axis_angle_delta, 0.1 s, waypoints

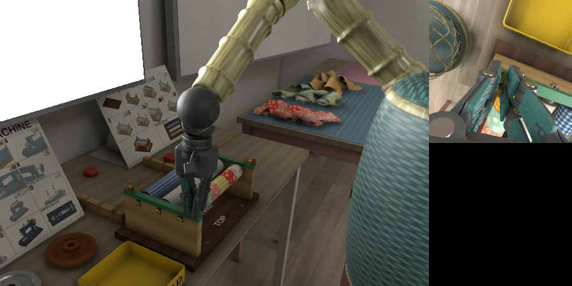R 478 254 898, 0 1 -100, 98 20 0, 10. Base. Camera 19 851 1394, 52 -75 -41, -81 -59 4

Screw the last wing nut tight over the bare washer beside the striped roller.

position: 0.0 0.0 0.0; rotation: -0.01 0.00 -1.00 54.9; gripper: 0.8
base: 0.0 0.0 0.0
